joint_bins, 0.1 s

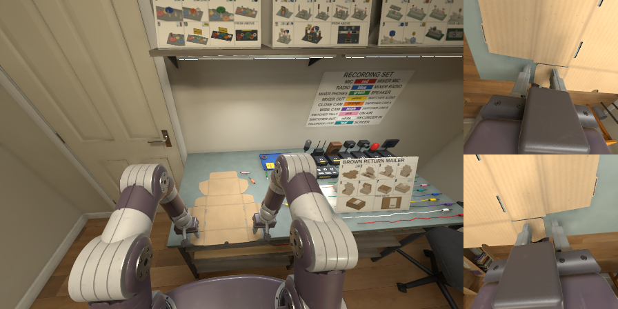R joints 1 29 37 108 41 8 -41, 362 -175 15, 1 10 -100, -1 -100 -10, 42. L joints -2 26 43 102 32 11 -30, 367 154 15, 0 -10 -100, -1 -100 10, 42. Torso joints 766. Base. Head -5 40. Camera 26 -8 792, 77 -7 -64, -8 -100 0

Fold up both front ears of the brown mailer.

126 128 128 128 129 128 129 109 126 128 128 128 129 128 129 108 128 128 128 128 128 128
